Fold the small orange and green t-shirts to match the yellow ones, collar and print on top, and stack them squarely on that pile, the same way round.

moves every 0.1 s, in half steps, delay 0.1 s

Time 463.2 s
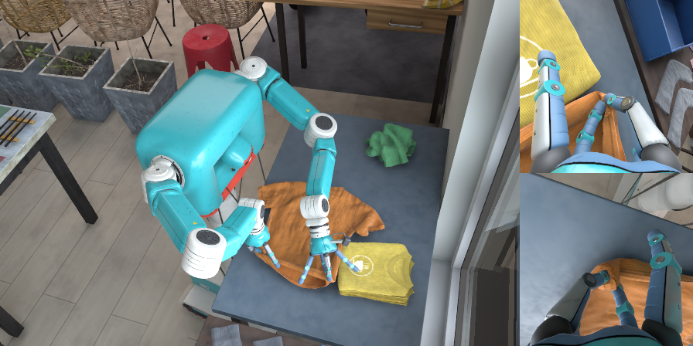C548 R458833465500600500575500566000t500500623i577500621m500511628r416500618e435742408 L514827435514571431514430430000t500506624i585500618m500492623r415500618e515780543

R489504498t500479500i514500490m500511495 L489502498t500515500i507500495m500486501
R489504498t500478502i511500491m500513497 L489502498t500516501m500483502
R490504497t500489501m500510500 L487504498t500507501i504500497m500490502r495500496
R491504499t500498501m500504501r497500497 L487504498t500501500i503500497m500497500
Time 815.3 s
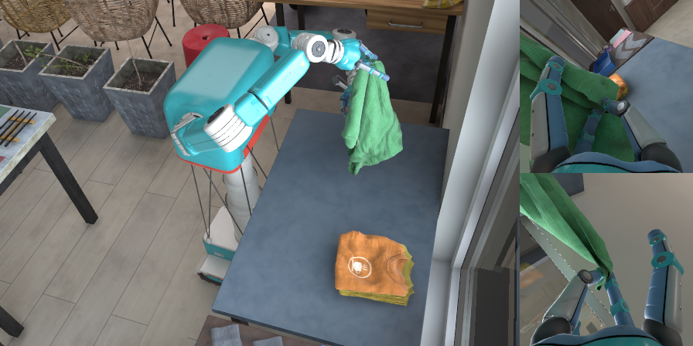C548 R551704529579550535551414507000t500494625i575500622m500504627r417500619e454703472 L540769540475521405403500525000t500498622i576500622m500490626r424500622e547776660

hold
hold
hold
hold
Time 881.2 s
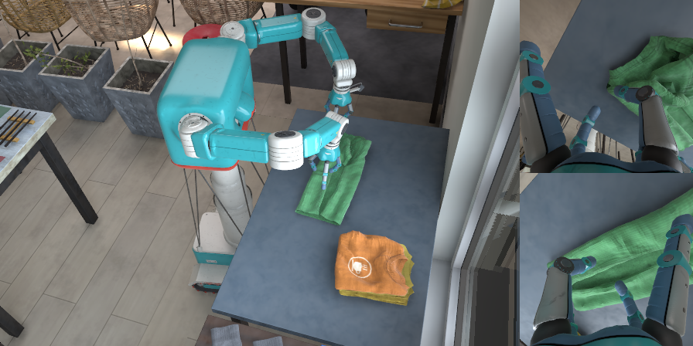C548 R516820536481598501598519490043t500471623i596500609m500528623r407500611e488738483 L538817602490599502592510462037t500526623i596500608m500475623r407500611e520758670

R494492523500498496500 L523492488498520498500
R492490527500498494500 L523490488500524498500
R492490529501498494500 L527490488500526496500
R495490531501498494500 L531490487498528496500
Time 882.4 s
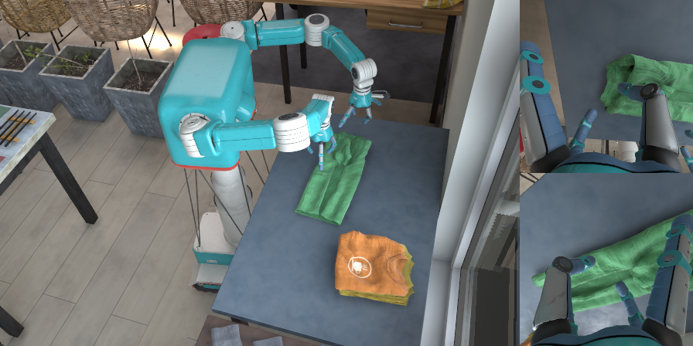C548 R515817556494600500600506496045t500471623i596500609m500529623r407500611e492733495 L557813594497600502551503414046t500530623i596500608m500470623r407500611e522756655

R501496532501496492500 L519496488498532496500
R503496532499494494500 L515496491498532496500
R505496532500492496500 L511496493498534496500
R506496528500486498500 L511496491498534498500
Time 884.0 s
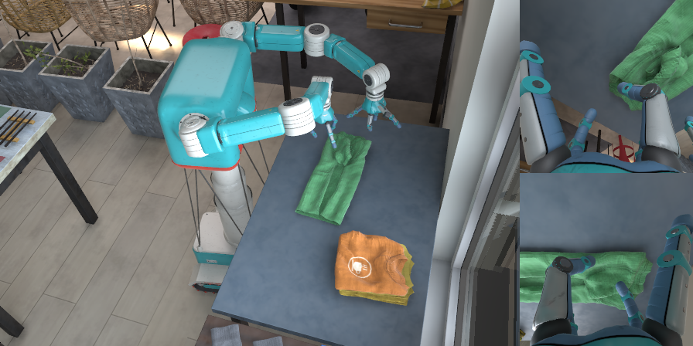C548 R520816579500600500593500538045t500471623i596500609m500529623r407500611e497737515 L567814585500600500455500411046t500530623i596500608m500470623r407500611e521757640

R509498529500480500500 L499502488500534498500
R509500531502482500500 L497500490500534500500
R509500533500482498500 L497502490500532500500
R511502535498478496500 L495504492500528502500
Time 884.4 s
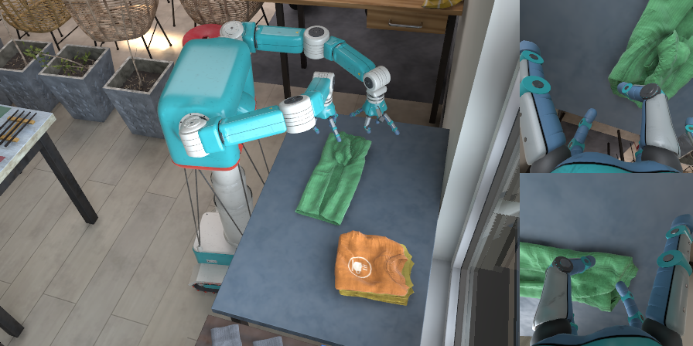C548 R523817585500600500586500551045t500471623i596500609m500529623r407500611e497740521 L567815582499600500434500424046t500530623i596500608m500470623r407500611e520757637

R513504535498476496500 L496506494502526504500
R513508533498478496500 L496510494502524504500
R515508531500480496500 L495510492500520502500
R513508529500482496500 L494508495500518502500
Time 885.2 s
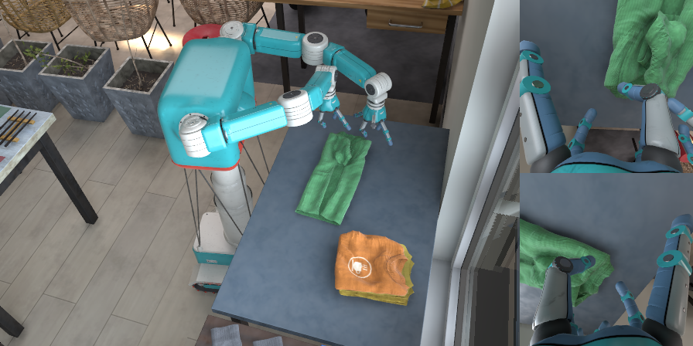C548 R528820597504600498569499572045t500471623i596500609m500529623r407500611e496746536 L566819580495600502416497446046t500530623i596500608m500470623r407500611e518760631

R500498502 L498500500500502500500
R498498500500500500500 L498498500
hold
hold
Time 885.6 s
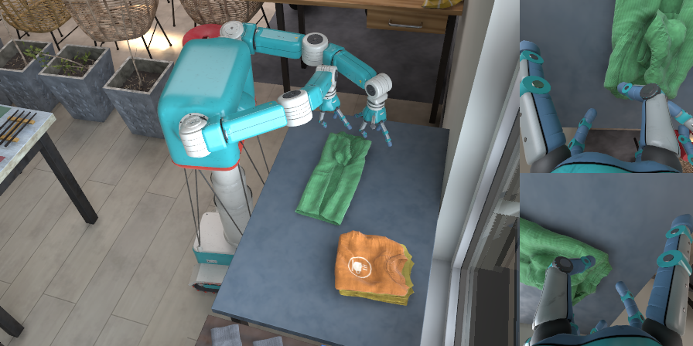C548 R529821598505600498569498573045t500471623i596500609m500529623r407500611e496747537 L566820580495600502415497448046t500530623i596500608m500470623r407500611e518760630

hold
R500498500500498500500 L496498500
R502502498500496500500 L494502501
R502506498500496500500 L494508503
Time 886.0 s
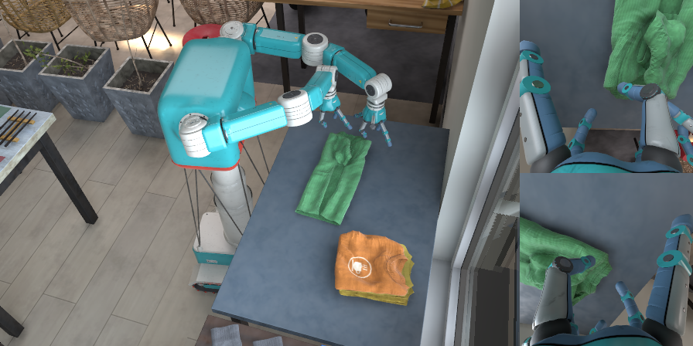C548 R529821598504600498568498573045t500471623i596500609m500529623r407500611e496747537 L565820580495600502415497448046t500530623i596500608m500470623r407500611e518760630

R504506498500496498500 L494508503500502500500
R504506498500496498500 L494508503
R502508498500496500500 L494508501500502500500
R502508498500496500500 L494508501
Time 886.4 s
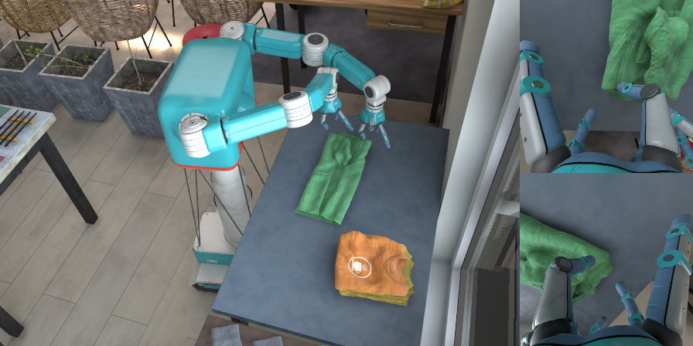C548 R530823597505600498566498575045t500471623i596500609m500529623r407500611e496749537 L565822580495600502414497448046t500530623i596500608m500470623r407500611e518761632

R504506498500494500500 L492506501500502500500
R504506498 L494506503
R502506500500496500500e499498506 L494508501
R500508500500496500500e499498506 L496508500
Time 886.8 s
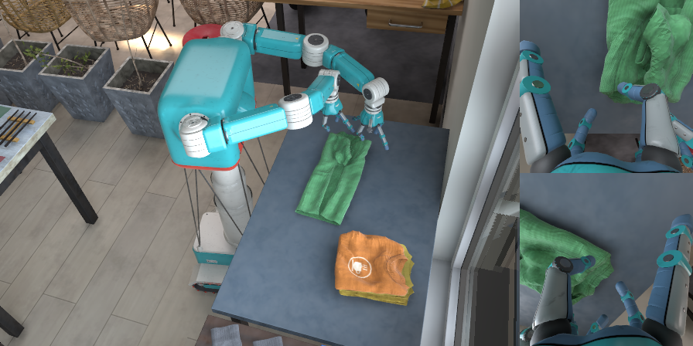C548 R531825597505600498563498577045t500471623i596500609m500529623r407500611e496750536 L564825580495600502414497449046t500530623i596500608m500470623r407500611e519762632

R500508500e500508504 L496508500500502500500
R500508500500496500500 L496510500
R500506498 L498508500
R500508500 L498508500
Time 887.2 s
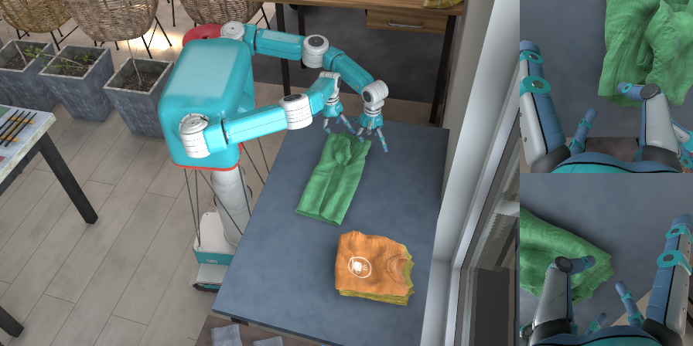C548 R532827597505600498561499579045t500471623i596500609m500529623r407500611e496751537 L563827580495600503413497450046t500530623i596500608m500470623r407500611e518764633

R498508500 L496508500
R498508500 L496508500
R498508500 L498508500
R500510500 L498510500
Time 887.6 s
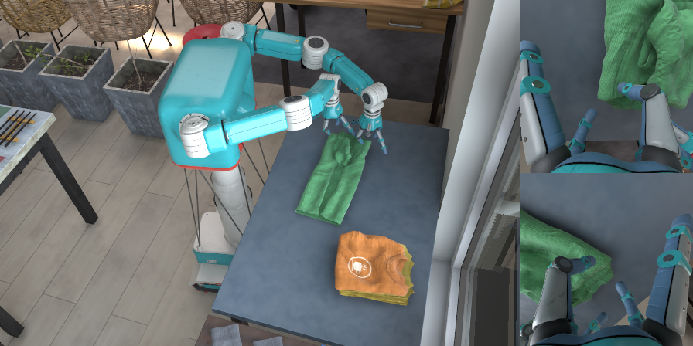C548 R532829597505600498561498579045t500471623i596500609m500529623r407500611e496753537 L563830580495600502413497450046t500530623i596500608m500470623r407500611e518765632

R500510500 L498510500
R498508500500498500500e500516498 L498508502
R498508500e500518496 L498508502
R498508500e500518498 L498508500
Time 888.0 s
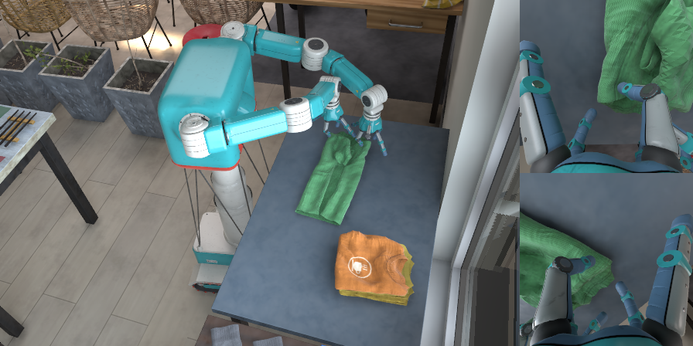C548 R532832596505600498560499580045t500471623i596500609m500529623r407500611e496755538 L563832581495600503413497450046t500530623i596500608m500470623r407500611e518766632

R498508500 L498508500
R498508500 L500508500
R500510500 L498508500
R500510500 L498508500
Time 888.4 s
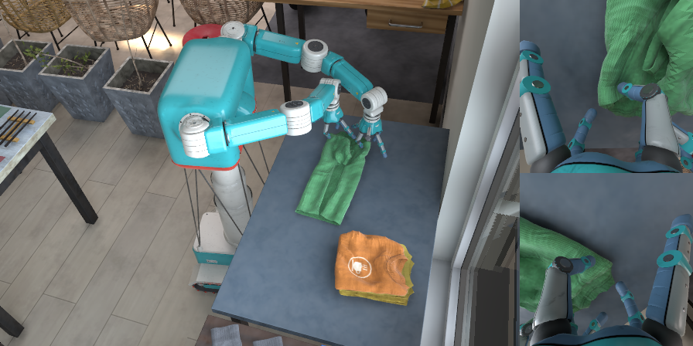C548 R532834597505600498560499580045t500471623i596500609m500529623r407500611e496758537 L563835580495600503413497450046t500530623i596500608m500470623r407500611e517768631

R498508500 L498508500
R498508500 L498508500
hold
hold
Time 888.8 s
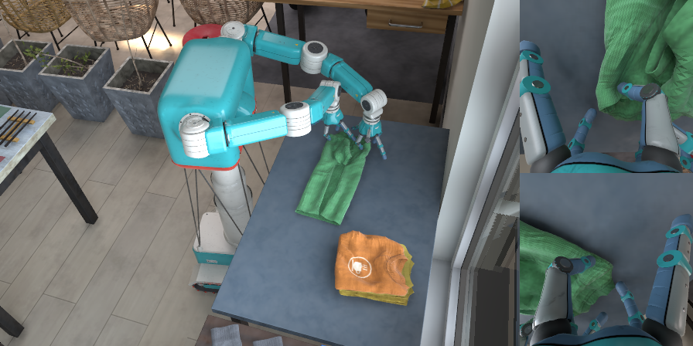C548 R532837596505600498560499580045t500471623i596500609m500529623r407500611e496760538 L563837581495600503413497450046t500530623i596500608m500470623r407500611e517769631

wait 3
Rt500499500
hold
hold
R498498500 L498498500
R498502500 L498502500
R498504500 L498504500
R498504500 L498504500
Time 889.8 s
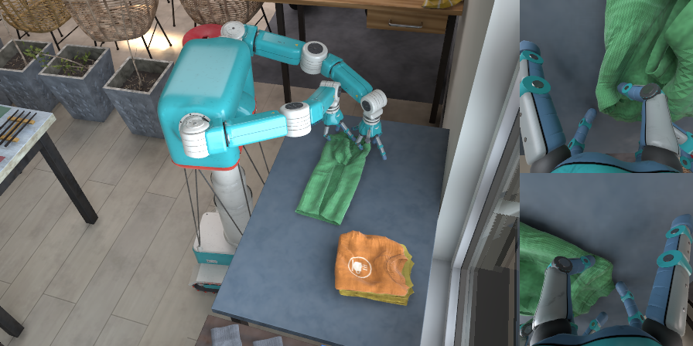C548 R532837596505600498560499580046t500470623i596500609m500529623r407500611e496760538 L563838581495600503413497450046t500530623i596500608m500470623r407500611e517769630

R500502500 L498504500
R500502500 L498504500
R498502500 L498504500
R498502500t500500501 L498504500
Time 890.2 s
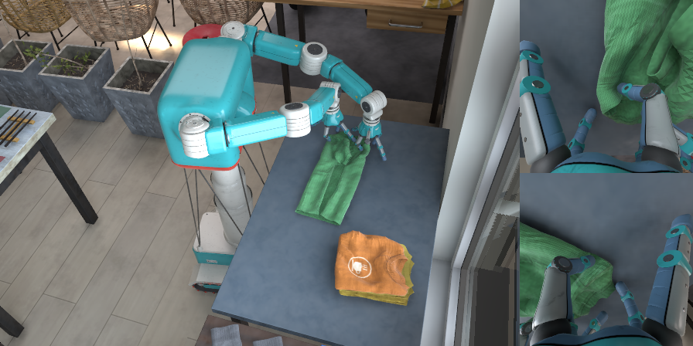C548 R532838596505600498560499580046t500470623i596500609m500529623r407500611e496761538 L563838580495600502413497450046t500529623i596500608m500470623r407500611e517770630

hold
R500504500t500500501 L498504500t500501501
hold
hold
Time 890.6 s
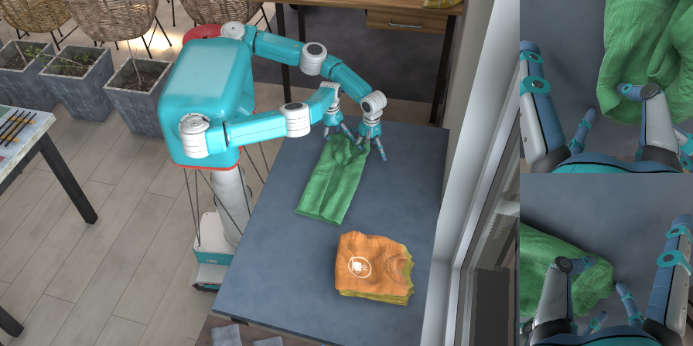C548 R532838596505600498560499580046t500470623i596500609m500529623r407500611e496761538 L563838580495600502413497450046t500529623i596500608m500470623r407500611e516770630

hold
Rt500504500m500496500 Lt500497501m500504500
Rt500505500m500495500 Lt500496500
R500502500t500505500 Lt500496500m500505500
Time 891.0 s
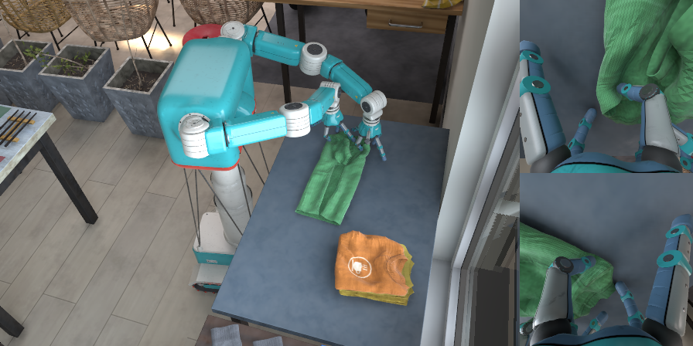C548 R532838596504600498560499580043t500472623i596500609m500528623r407500611e495761539 L563838580495600502413496450043t500528623i596500608m500472623r407500611e516770630

Rt500505500m500495500 L500506502500500498500t500495500m500505500
R500502502t500504500m500495500 Lm500505500
Rt500504500m500495500 L502504504t500501500m500505500
Rt500504500m500495500 Lm500505500
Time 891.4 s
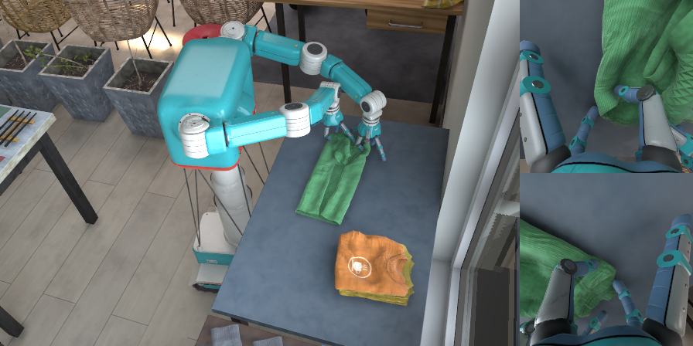C548 R532838596505600498560499580031t500478623i596500609m500522623r407500611e496761538 L562838580495600501413496450034t500524623i596500608m500477623r406500611e517770630

Rt500504500m500495500 Lm500505500
Rt500504501m500495500 Lm500505500
Rt500504501m500495500 Lt500501501m500505500
R500504500t500504501m500494500 Lm500505500
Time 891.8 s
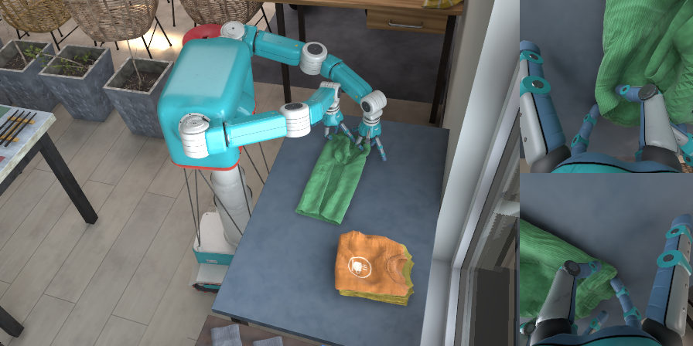C548 R532838596505600498560499580022t500482623i596500609m500517623r407500611e496761538 L563838580495600502413497450030t500526622i596500608m500482623r406500611e517770630

R500504502t500505500m500494500 Lm500505500
Rt500501500m500494500 Lm500505500
Rt500499500m500494499 Lm500505500
Rm500493499 Lm500505500
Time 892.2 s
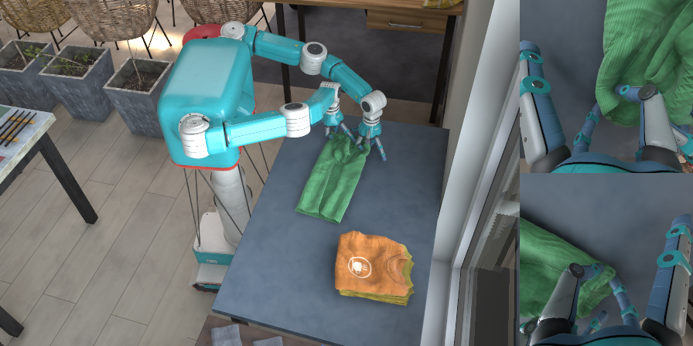C548 R532838596505600498560499580012t500486623i596500609m500512624r407500611e496761538 L563838580495600502413497450025t500526623i596500608m500488623r406500611e517770630

R498502500m500494499 Lm500506500
R498502500m500494500 Lm500506500
Rm500494502 Lm500506500
R498504500m500493502 Lm500507502
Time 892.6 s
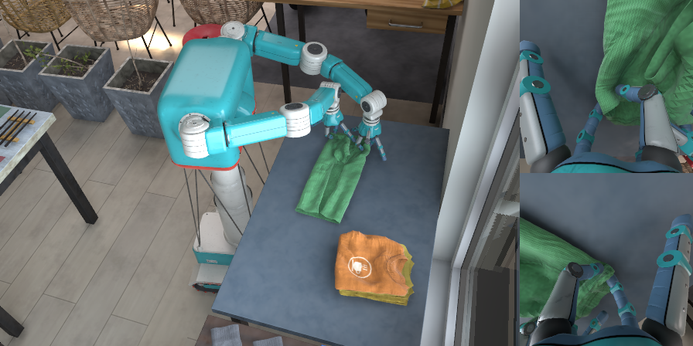C548 R532838596505600498560499580007t500486623i596500609m500506624r406500611e496761538 L563838580495600502413496450019t500526623i596500608m500494624r406500611e517770630

Rm500492500 Lm500507501
Rt500513494i499500501m500480485r499500499 Lt500493498i499500501m500512493r498500498
R498506498t500524485i497500503m500465467r501500501 L496506500t500479491i497500503m500527476r501500500
Rt500531476i494500505m500460451r504500503 Lt500470483i495500504m500535459r503500502
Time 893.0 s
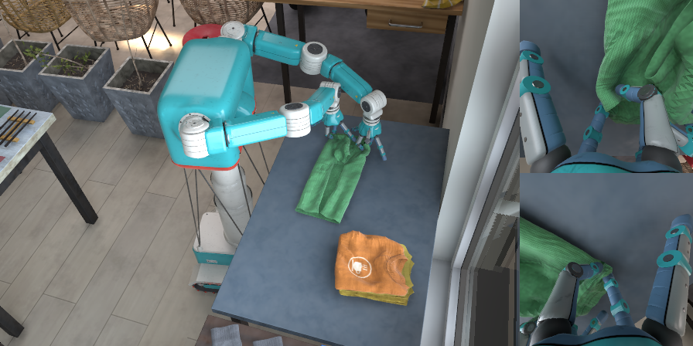C548 R532838596505600498560498580001t500486623i595500609m500500625r407500611e496761538 L563838580495600502413497450005t500524622i596500609m500505622r406500611e517770631

R498502500i494500505m500459453r505500504 Lt500472482i495500504m500532461r504500503
Rt500528478i494500504r505500504 Li495500504r504500503
R498504498i495500504r506500504 L500502502i495500504r502500502
Ri495500504r504500503 Li494500504r501500501
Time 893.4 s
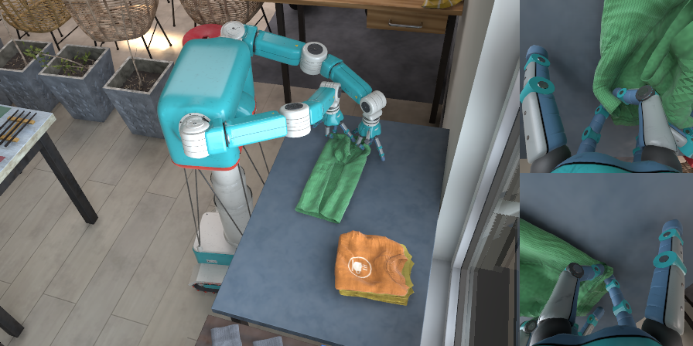C548 R532838597505600498560498580000t500488622i588500615m500501624r412500615e496761538 L563839580495600502413497450001t500520621i590500613m500506620r414500617e517770631

Ri494500504 L500504502i494500504
Ri497500502r502500501 Li494500504r501500500
Rr501500500 Li494500503
Ri499500501 L500504502i494500503
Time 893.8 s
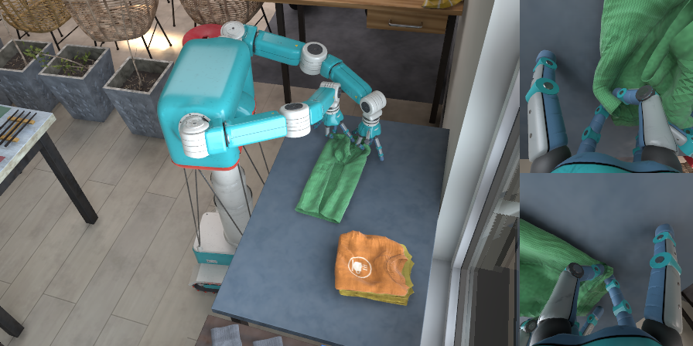C548 R532838596505600499560498580000t500488622i584500618m500501624r416500618e496761538 L563839580495600502413497450001t500520621i584500618m500506620r416500618e517770631

Rr503500501 Li495500503
Ri499500500r505500503 Li495500502
Ri501500499r506500503 Li496500502
Ri501500499r505500503
